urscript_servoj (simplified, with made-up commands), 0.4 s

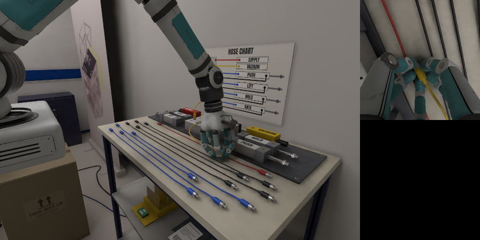R joints 14 39 102 -18 33 -108, 599 -175 18, 7 -19 -98, -31 93 -20, 23, tips 0 -22 146, 15 -5 147, 11 15 147, -10 14 147, -15 -5 147. Torso joints 720. Base. Camera 130 -552 324, 59 75 -30, 79 -62 -1
servoj([0.2418, 0.6803, 1.7852, -0.3075, 0.5824, -1.8808])
rq_move(219)
set_thumb([0.000, -0.022, 0.146])
set_index([0.015, -0.005, 0.147])
set_middle([0.011, 0.015, 0.147])
set_ring([-0.010, 0.014, 0.147])
set_little([-0.015, -0.005, 0.147])
set_torso([0.720])
set_base([0.000, 0.000, 0.0000])

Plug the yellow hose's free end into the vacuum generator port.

servoj([0.2452, 0.6803, 1.7824, -0.3044, 0.5845, -1.8869])
rq_move(232)
set_thumb([0.000, -0.020, 0.145])
set_index([0.007, -0.002, 0.144])
set_middle([0.007, 0.010, 0.144])
set_ring([-0.006, 0.008, 0.144])
set_little([-0.008, -0.002, 0.144])
